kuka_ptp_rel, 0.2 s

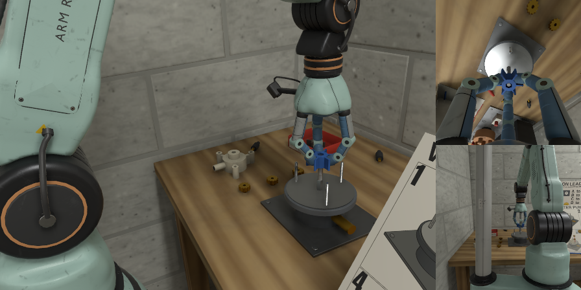R joints -17 9 113 -4 50 10, 389 119 131, 0 -1 -100, 98 17 0, 19, tips 0 -16 145, 15 9 146, -16 9 146. Torso joints 264. Base. Camera 119 -375 421, 16 89 -42, 97 -21 -9

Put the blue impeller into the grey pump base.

PTP_REL {A1 -0.05, A2 1.47, A3 1.07, A4 -0.18, A5 -2.53, A6 0.29}
GRIP(3.9)
